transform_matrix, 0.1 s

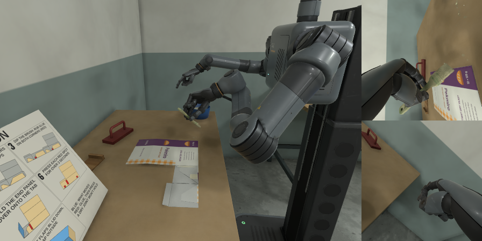R 515 -514 131, 18 2 -98, 97 16 18, 0, tips 35 77 95, 30 110 121, 6 40 65, -13 37 59. L 440 24 135, 49 50 -71, -73 68 -3, 8, tips 16 -34 124, 25 -59 124, 6 -57 124, -14 -43 56. Base. Camera 358 841 440, 13 -92 -37, -99 -14 -1
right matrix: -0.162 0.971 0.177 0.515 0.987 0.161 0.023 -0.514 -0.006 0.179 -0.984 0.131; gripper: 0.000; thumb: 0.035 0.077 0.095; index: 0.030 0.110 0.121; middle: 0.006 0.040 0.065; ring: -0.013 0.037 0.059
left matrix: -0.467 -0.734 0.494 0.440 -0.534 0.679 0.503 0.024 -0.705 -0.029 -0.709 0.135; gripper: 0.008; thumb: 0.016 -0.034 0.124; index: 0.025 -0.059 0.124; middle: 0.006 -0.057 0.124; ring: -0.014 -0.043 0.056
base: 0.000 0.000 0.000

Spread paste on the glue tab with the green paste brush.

right matrix: -0.162 0.971 0.178 0.515 0.987 0.161 0.022 -0.514 -0.007 0.179 -0.984 0.131; index: 0.029 0.110 0.121; ring: -0.013 0.037 0.060
left matrix: -0.386 -0.836 0.390 0.432 -0.608 0.548 0.575 0.079 -0.694 -0.016 -0.719 0.133; gripper: 0.000; thumb: 0.018 -0.053 0.117; index: 0.024 -0.050 0.121; middle: 0.006 -0.045 0.118; ring: -0.013 -0.043 0.056
